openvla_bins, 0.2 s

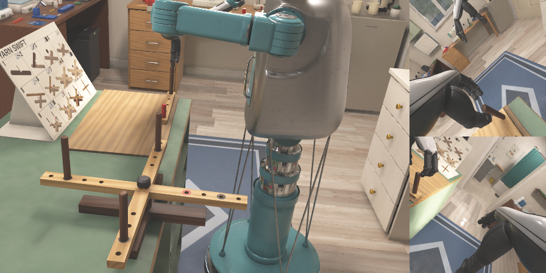R 42 -438 1783, -8 89 46, -98 -15 14, 96, tips 15 -12 123, 21 106 124, 4 106 125. L -116 -282 1581, -7 89 46, -6 45 -89, 40, tips 15 -19 125, 24 -74 125, 7 -74 125. Base. Camera 1436, 8 -89 -46

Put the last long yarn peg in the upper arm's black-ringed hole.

128 128 128 128 128 128 255 128 128 128 128 128 128 128 128 128 124 141 135 128 128 128 81 128 127 128 128 129 128 128 128 128 128 128 128
